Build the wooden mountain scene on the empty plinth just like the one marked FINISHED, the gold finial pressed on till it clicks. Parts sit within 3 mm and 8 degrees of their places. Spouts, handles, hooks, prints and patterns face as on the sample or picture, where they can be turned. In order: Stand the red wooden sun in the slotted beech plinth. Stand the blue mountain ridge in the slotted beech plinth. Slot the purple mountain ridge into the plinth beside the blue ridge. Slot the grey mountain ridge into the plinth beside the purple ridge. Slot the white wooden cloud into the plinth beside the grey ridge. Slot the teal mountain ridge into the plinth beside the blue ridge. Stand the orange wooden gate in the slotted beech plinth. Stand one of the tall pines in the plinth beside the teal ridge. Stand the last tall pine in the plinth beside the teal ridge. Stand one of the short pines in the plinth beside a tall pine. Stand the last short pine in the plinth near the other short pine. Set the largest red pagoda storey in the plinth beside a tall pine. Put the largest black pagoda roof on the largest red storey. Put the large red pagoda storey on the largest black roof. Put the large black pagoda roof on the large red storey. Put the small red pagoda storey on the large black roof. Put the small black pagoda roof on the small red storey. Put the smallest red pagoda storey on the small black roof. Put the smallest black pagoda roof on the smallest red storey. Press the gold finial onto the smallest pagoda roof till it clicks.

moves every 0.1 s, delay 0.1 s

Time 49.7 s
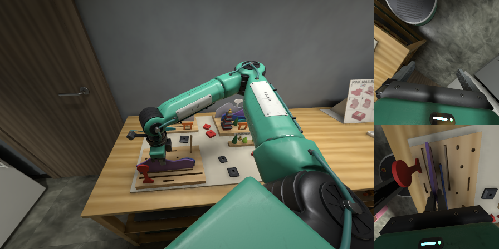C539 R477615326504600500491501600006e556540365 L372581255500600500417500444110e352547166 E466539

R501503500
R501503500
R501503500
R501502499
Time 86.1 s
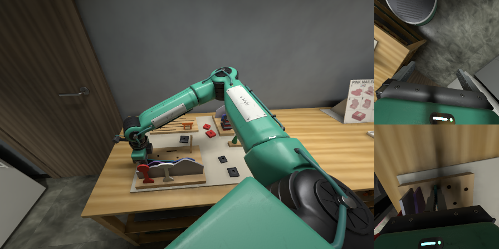C539 R453631335500600499492501600006e536545365 L372581255500600500417500444110e352547166 E466539

hold
hold
R501499499
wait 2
R502493500
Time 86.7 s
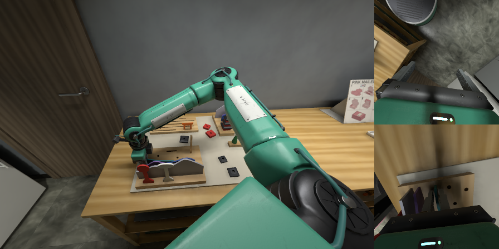C539 R453631335500600499492501600016e536545365 L372581255500600500417500444110e352547166 E466539

R502487500
R502480500
R503475502e506485498
R508469510
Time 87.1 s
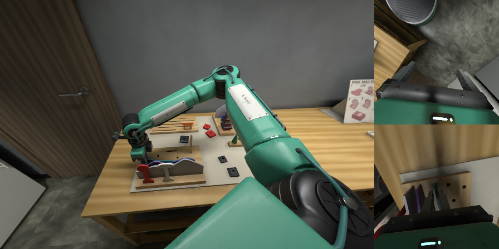C539 R454624335500600499492501600016e538541364 L372581255500600500417500444110e352547166 E466539

R516466521
R524470531
R530478538
R531486541
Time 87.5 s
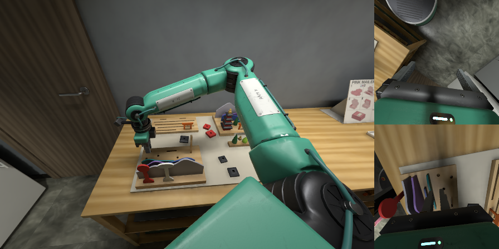C539 R461611346500600499492501600016e552536364 L372581255500600500417500444110e352547167 E466539

R532491542e537502498
R533495543e534503497
R533497542e533504496
R533500543
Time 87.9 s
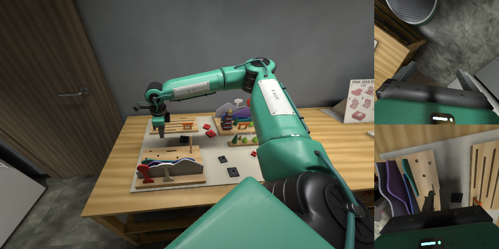C539 R475608364500600499492501600016e568538363 L372581255500600500417500444110e352547166 E466539

R533502543
R532505543
R532506542
R530508540e515507497
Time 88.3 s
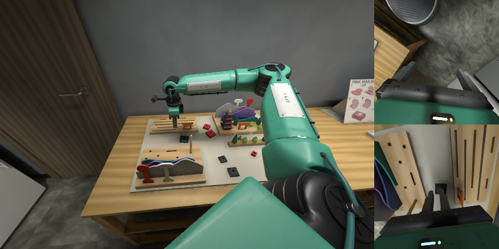C539 R489610383500600499492501600016e579542361 L372581255500600500417500444110e352547166 E466539

R528509537e512505497
R523510530
R518510522
R511509514
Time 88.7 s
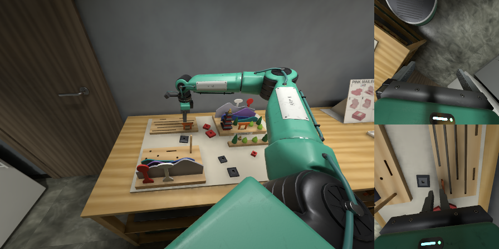C539 R500614398500600499492501600016e583545360 L372581255500600500417500444110e352547166 E466539

R506507507
hold
hold
hold
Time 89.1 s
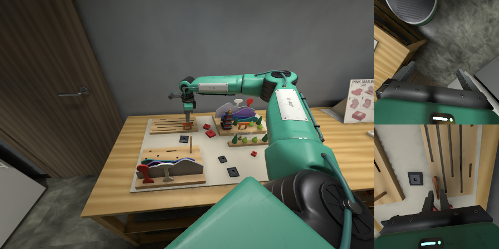C539 R502617401500600499492501600016e584546360 L372581255500600500417500444110e352547166 E466539

hold
hold
R500499499500500501500
hold
R500499499
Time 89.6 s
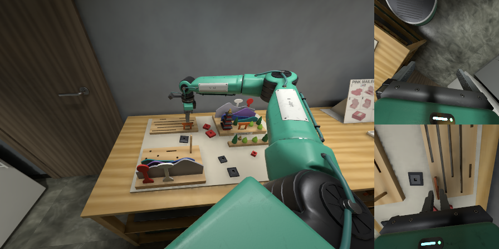C539 R502617401499600499492501600016e584546360 L372581255500600500417500444110e352547166 E466539

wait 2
R501505499
R501511499
R501516499500501500500
R501518500
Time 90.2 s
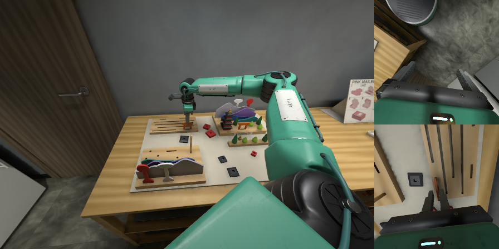C539 R502620401499600499492501600016e583548360 L372581255500600500417500444110e352547166 E466539

R500515499
R500509499
hold
hold
